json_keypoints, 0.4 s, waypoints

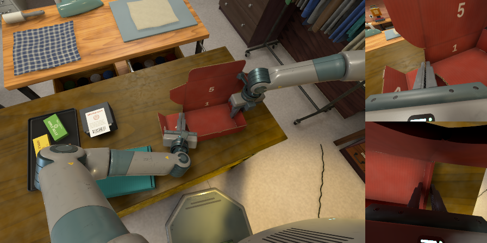R 540 -156 20, 1 0 -100, 7 -100 0, 24. L 569 99 38, 88 -25 -40, -27 -96 1, 2. Base. Camera 214 212 781, 40 -14 -91, -21 -98 5
{"right": {"points": [538.9, -155.7, 139.7, 538.2, -133.6, 19.6, 541.1, -178.0, 19.7]}, "left": {"points": [463.3, 128.9, 86.2, 565.9, 88.0, 38.2, 572.0, 109.2, 38.1]}, "base": [0.0, 0.0, 0.000]}

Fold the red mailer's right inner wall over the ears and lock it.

{"right": {"points": [538.4, -155.6, 221.1, 537.5, -133.7, 101.1, 540.5, -177.9, 101.2]}, "left": {"points": [462.6, 128.8, 85.8, 565.8, 89.2, 38.1, 571.2, 108.5, 38.0]}, "base": [0.1, 0.0, 0.000]}
